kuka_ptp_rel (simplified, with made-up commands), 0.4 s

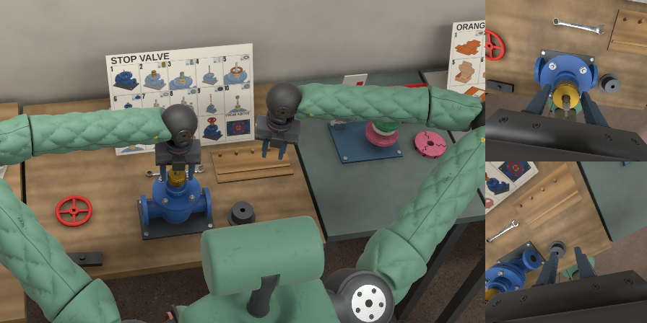R joints 123 58 -114 130 -75 82 90, 579 -238 992, 0 0 -100, -38 -93 0, 33. L joints 110 34 -101 125 -77 81 -103, 578 21 975, 0 0 -100, -18 -98 0, 58. Torso joints 554. Base. Camera -459 309 2437, 56 -25 -79, -29 -95 10

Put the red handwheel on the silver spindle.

L: PTP_REL {A1 0.56, A2 0.17, A3 0.66, A4 -0.13, A5 0.94, A6 0.63, A7 -0.24}
